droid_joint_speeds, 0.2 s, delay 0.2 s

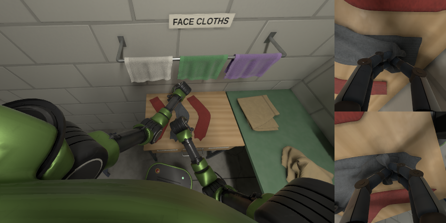R joints -41 -3 107 -31 -80 -125, 419 7 836, -1 3 -100, -97 24 2, 0, tips 0 -7 145, 12 5 146, -12 5 146. L joints -20 28 65 -36 -74 -115, 659 81 835, 0 0 -100, 75 66 0, 0, tips 0 9 145, 12 -5 147, -12 -3 146. Torso joints 648. Base. Head 14 60. Camera 99 16 1637, 48 12 -87, 24 -97 0

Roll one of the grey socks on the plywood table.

[-0.08, 0.04, -0.11, -0.12, -0.01, 0.06, 1.00, 0.000, 0.000, 0.000, 0.000, 0.000, 0.000, 0.000, 0.000, 0.000, 0.01, -0.01, -0.05, -0.01, 0.05, 0.02, 1.00, 0.000, 0.000, 0.000, 0.000, 0.000, 0.000, 0.000, 0.000, 0.000, 0.000, 0.000, 0.000, 0.00, 0.00, 0.00]
